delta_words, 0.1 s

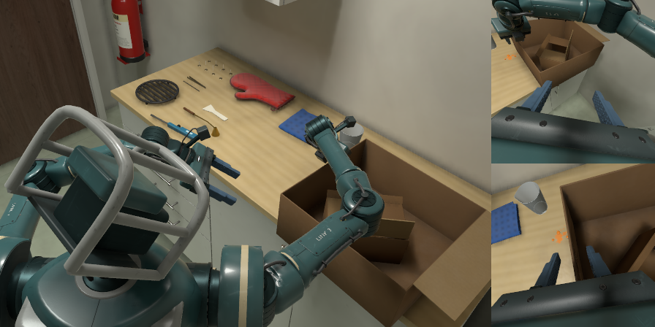R 297 878 1016, 42 82 39, 67 1 -74, 50. L -14 740 752, 83 55 -6, -9 2 -100, 77. Camera 1038, 2 66 75, 100 -2 0

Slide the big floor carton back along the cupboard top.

R left 4 up 30 near 4 tipaway 0 L right 0
